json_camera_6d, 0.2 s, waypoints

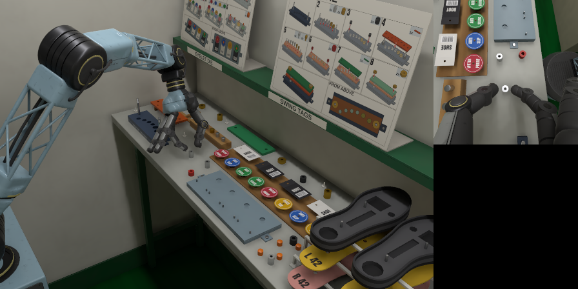R -89 -5 1454, 23 97 9, -89 25 -39, 25, tips 0 -27 176, 30 121 160, 0 21 178, -30 124 158. Base. Camera 783, -1 -86 -51
{"arm": {"position": [-0.089, -0.005, 1.454], "rotation": [0.402, -0.011, -0.915, -0.886, 0.248, -0.392], "gripper": 0.025, "thumb": [0.000, -0.027, 0.176], "index": [0.030, 0.121, 0.160], "middle": [0.000, 0.021, 0.178], "ring": [-0.030, 0.124, 0.158]}, "base": [0.000, 0.000, 0.000]}

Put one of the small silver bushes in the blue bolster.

{"arm": {"position": [-0.089, -0.003, 1.455], "rotation": [0.405, -0.005, -0.914, -0.886, 0.244, -0.394], "gripper": 0.025, "thumb": [0.000, -0.026, 0.175], "index": [0.030, 0.124, 0.157], "middle": [0.000, 0.022, 0.178], "ring": [-0.030, 0.124, 0.157]}, "base": [0.000, 0.000, 0.000]}
